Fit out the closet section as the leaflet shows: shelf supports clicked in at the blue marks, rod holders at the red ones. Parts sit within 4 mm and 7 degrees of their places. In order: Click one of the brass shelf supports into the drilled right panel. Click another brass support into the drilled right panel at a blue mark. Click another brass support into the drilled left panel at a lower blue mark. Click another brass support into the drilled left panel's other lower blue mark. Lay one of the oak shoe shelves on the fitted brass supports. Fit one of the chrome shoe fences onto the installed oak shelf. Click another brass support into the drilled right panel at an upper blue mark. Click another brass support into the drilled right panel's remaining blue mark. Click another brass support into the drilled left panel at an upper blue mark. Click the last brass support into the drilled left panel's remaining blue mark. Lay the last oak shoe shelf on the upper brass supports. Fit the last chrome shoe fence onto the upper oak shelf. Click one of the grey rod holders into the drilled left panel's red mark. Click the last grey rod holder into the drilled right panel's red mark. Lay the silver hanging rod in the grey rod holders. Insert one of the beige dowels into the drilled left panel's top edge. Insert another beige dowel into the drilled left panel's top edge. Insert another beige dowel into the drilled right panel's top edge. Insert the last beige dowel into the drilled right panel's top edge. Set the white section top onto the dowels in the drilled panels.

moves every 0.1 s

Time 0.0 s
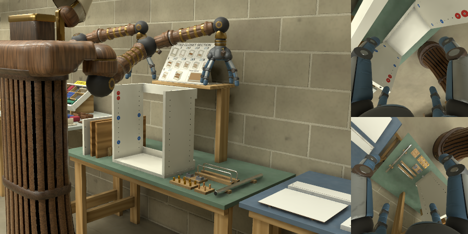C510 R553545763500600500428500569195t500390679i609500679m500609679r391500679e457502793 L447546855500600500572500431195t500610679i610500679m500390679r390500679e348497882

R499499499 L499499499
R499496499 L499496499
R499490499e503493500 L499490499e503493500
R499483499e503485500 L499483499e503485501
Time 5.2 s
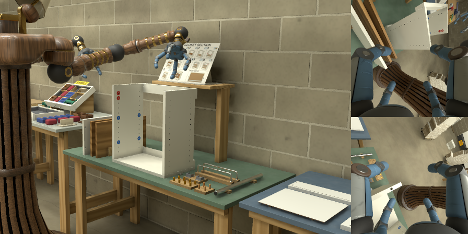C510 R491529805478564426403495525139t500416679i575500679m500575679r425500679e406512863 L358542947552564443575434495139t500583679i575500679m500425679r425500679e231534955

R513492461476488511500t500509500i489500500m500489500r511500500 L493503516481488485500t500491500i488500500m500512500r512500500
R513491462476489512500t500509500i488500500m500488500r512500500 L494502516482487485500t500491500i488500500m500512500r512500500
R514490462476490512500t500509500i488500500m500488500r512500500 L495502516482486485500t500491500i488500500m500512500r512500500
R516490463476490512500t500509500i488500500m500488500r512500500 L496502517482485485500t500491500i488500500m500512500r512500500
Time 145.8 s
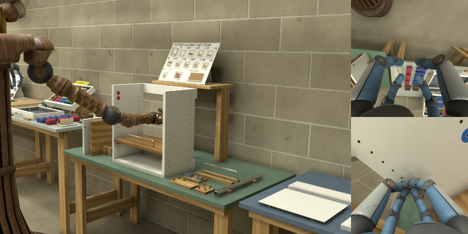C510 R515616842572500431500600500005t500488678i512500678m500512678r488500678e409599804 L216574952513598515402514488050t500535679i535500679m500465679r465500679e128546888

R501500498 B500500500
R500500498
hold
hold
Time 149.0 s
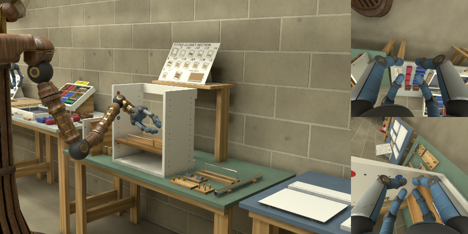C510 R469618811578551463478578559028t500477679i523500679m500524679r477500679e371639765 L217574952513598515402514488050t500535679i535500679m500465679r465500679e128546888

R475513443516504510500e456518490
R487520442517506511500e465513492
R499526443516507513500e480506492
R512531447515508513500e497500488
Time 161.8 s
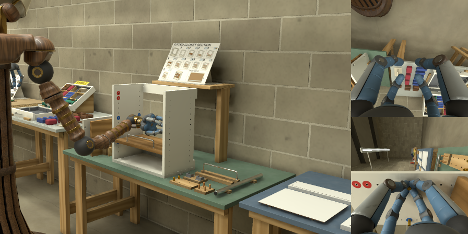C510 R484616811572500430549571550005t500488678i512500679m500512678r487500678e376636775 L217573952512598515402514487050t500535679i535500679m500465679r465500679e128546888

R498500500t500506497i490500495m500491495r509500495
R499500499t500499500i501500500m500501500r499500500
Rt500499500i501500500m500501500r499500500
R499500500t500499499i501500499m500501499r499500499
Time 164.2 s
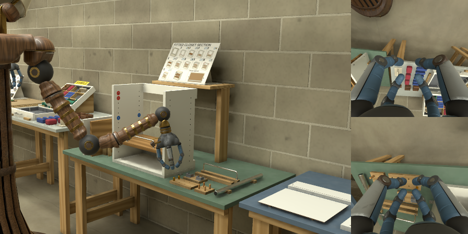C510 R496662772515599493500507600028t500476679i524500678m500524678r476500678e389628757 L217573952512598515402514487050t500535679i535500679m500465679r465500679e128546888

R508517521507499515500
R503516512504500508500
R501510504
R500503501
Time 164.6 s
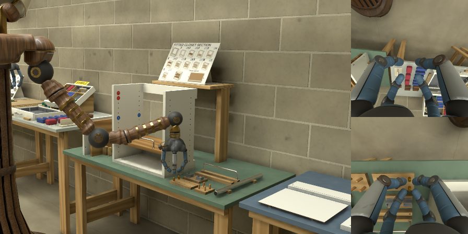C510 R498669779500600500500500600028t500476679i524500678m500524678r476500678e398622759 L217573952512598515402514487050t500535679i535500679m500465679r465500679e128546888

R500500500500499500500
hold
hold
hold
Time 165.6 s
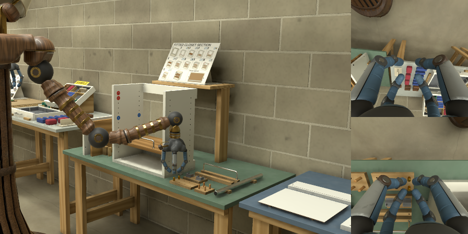C510 R498669779500600500499500600028t500476679i524500678m500524678r476500678e398621760 L217573952512598515402514487050t500535679i535500679m500465679r465500679e128546888

R500510499
R500521499
R499525500
R499521500
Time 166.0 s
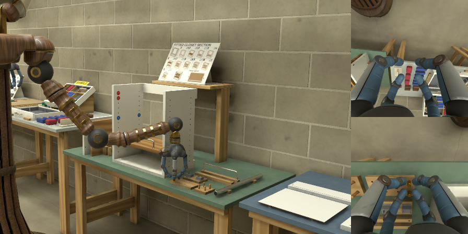C510 R498678779500600500499500600028t500476679i524500678m500524678r476500678e397622760 L217573952512598515402514487050t500535679i535500679m500465679r465500679e128546888

R499512499
hold
hold
hold
Rt500504499i498500500m500498500r502500500
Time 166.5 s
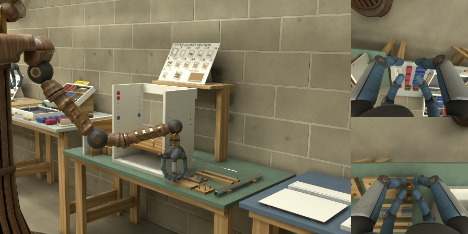C510 R498679779500600500499500600028t500476679i524500678m500524678r476500678e396623760 L217573952512598515402514487050t500535679i535500679m500465679r465500679e128546888

Rt500506499i496500500m500496500r504500500
Rt500505500i496500500
Rt500504500i495500500m500496500r504500500
Rt500504500i495500500m500496500r504500500
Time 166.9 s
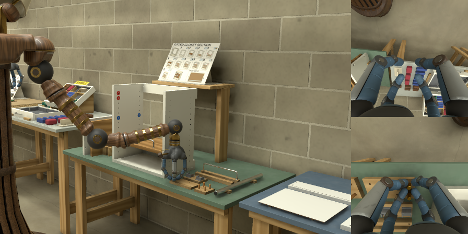C510 R498679779500600500499500600018t500482679i520500679m500520679r480500679e396623760 L217573952512598515402514487050t500535679i535500679m500465679r465500679e128546888

Rt500505500i495500500m500496500r504500500
Rt500504500i495500500m500495500r505500500
Rt500505500i495500500m500495500r505500500
Rt500503500i495500500m500495500r505500500
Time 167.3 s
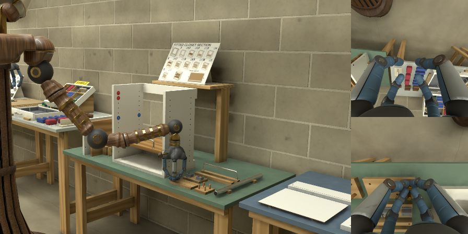C510 R498679779500600500499500600009t500487679i514500679m500516679r485500679e396623760 L217573952512598515402514487050t500535679i535500679m500465679r465500679e128546888

Rt500501499i498500499m500499499r501500499
Rt500509494i486500492m500486492r513500492
Rt500518488i474500482m500474483r525500483
Rt500524484i466500475m501466476r533500476
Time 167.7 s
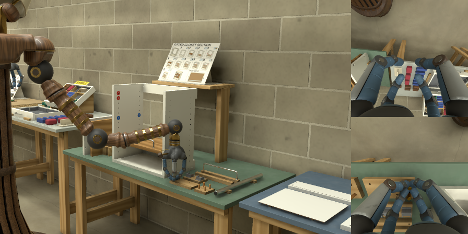C510 R498679779500600500499500600006t500488678i512500679m499514679r487500678e396623760 L217573952512598515402514487050t500535679i535500679m500465679r465500679e128546888

Ri467500475m501468476
hold
Rt500522485i468500476r531500477
hold
hold
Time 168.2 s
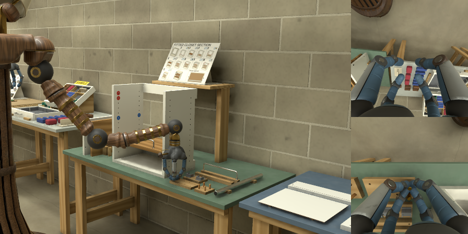C510 R498679779500600500499500600005t500489678i512500678m500513678r487500678e396623760 L217573952512598515402514487050t500535679i535500679m500465679r465500679e128546888

R500492500
R500483500
R499478499
R498479498501501500500
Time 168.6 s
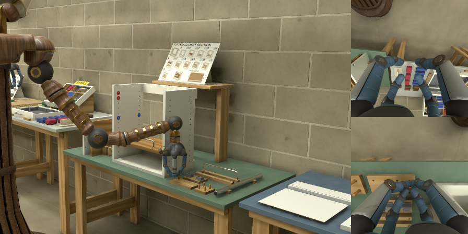C510 R498673779500600500499500600005t500489678i512500678m500513678r487500678e397622760 L217573952512598515402514487050t500535679i535500679m500465679r465500679e128546888

R491482495508504499500
R483486492515508497500
R478492489520510496500
R474496488523511496500
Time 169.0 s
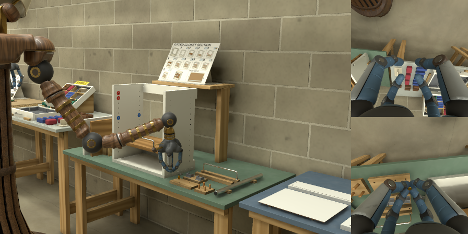C510 R492667777506598519508480598005t500489678i512500678m500513678r487500678e388629757 L217573952512598515402514487050t500535679i535500679m500465679r465500679e128546888

R471495493524512497500
R469490501524512498500
R467481514523511500500
R465473525521510502500
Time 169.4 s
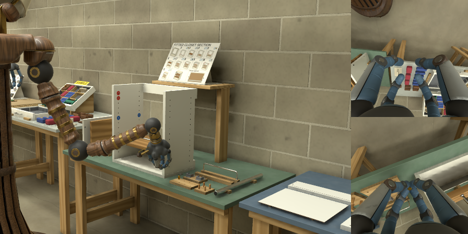C510 R480663778516587546522451584005t500489678i512500678m500513678r487500678e371639757 L217573951512598515402514487050t500535679i535500679m500465679r465500679e128546888

R466468531519509504500
R469466534516507505500
R472466537514505506500
R474466539513504507500
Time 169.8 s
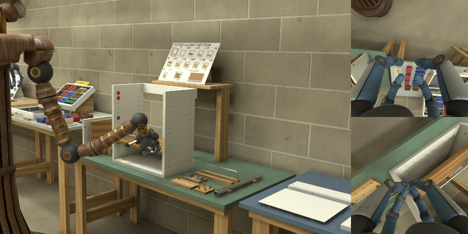C510 R466648793520574565535433566005t500489678i512500678m500513678r487500678e360644761 L216573952512598515402514487050t500535679i535500679m500465679r465500679e128546888

R475468541512502508500
R476469543511501509500e497501504
R478472546510501511500
R480475547509500512500
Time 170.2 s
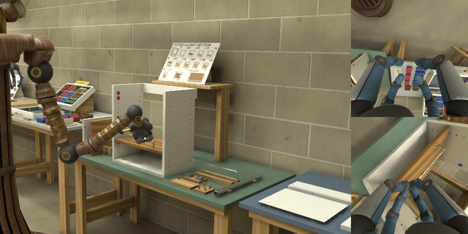C510 R454632815513564576548429551005t500489678i512500678m500513678r487500678e358644764 L216573952512598515402514487050t500535679i535500679m500465679r465500679e128546888

R481479550508498514500
R483482552507497516500
R485485554506495517500
R487488555506494519500
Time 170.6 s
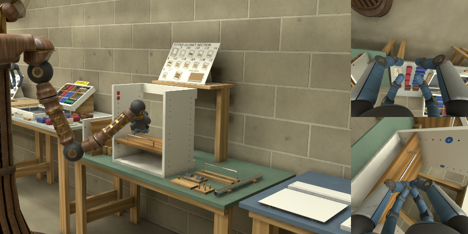C510 R446624839496557582562437547005t500489678i512500678m500513678r487500678e365642769 L216574952512598515402514487050t500535679i535500679m500465679r465500679e128546888

R489492555505493520500
R491495556504492521500
R492496557504492522500
R493497557504491522500
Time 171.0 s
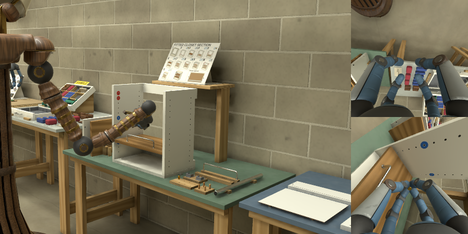C510 R441620865469546583574457552005t500489678i512500678m500513678r487500678e376636778 L216574952512598515402514487050t500535679i535500679m500465679r465500679e128546888

R496497557504491522500
R500497555504491523500
R504498546504492521500
R509497538503493518500
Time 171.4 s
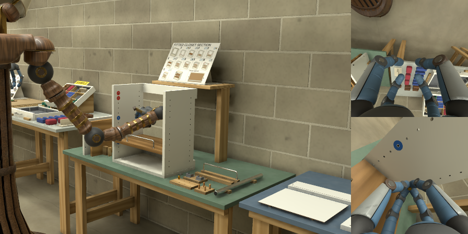C510 R439619887446529579576477561005t500489678i512500678m500513678r487500678e388626791 L216574952512598515402514487050t500535679i535500679m500465679r465500679e128546888

R511497531503494516500
R513497521503496512500
R515498513502497509500
R515498510502497509500
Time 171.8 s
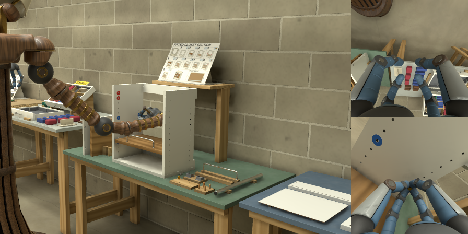C510 R445617900433510573573492568005t500489678i512500678m500513678r487500678e400612800 L216574952512598515402514487050t500535679i535500679m500465679r465500679e128546888

R514498511501496509500
R508497512501497507500
R501497513501498504500
R498499509500499502500
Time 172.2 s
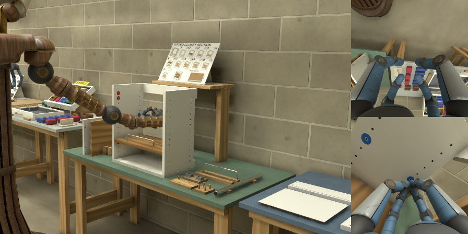C510 R449616906428500570570499572005t500489678i512500678m500513678r487500678e408597808 L217574952512598515402514487050t500535679i535500679m500465679r465500679e128546888

R499498503
hold
hold
hold
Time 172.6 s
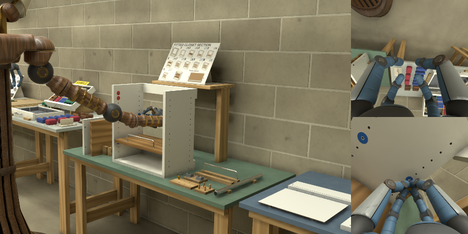C510 R448616907428500570570499572005t500489678i512500678m500513678r487500678e409596809 L216573952512598515402514487050t500535679i535500679m500465679r465500679e128546888

hold
R496499501
R492499504500501501500
R491499505i467499475m500469477r530500478
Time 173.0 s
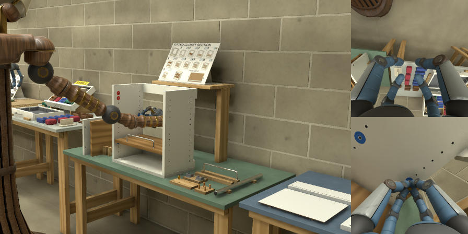C510 R447616908429500570570500571005t500489678i512500678m500513678r487500678e407599809 L216574952512598515402514487050t500535679i535500679m500465679r465500679e128546888

R492500504
R496499502
hold
R500499498
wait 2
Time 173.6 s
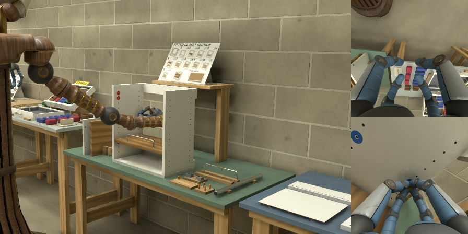C510 R445616910429500570570500571005t500489678i512499678m499513678r487500678e405601809 L216574952512598515402514487050t500535679i535500679m500465679r465500679e128546888

hold
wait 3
R498499498
R497499500
R496499502
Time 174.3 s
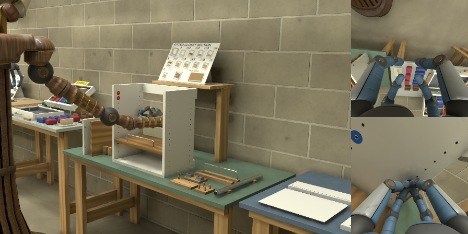C510 R444616910429500570570500571005t500489678i512499678m499513678r487500678e405601809 L216574952512598515402514487050t500535679i535500679m500465679r465500679e128546888

R496499502
R495499502
R495499502
R495499502
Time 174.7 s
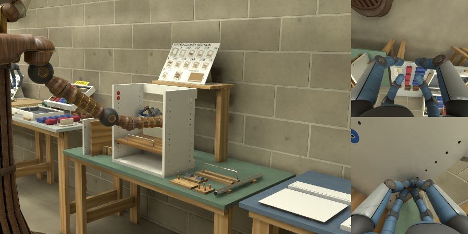C510 R443616912429500570570500571005t500489678i512499678m499513678r487500678e404602810 L216574952512598515402514487050t500535679i535500679m500465679r465500679e128546888

R495499502
R494499503
R493499504
R492499505
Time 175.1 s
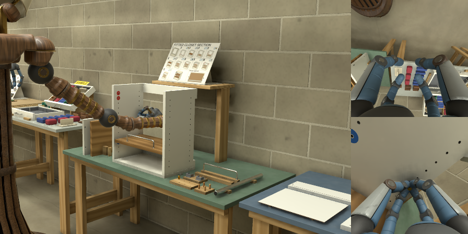C510 R443616912429500571571500571005t500489678i512499678m499513678r487500678e403603810 L217573951512598515402514488050t500535679i535500679m500465679r465500679e128546888

R490499507
R489499508
R498499499500500500500i468501476m501468477r531500477 B500500500
R498499499500499500500
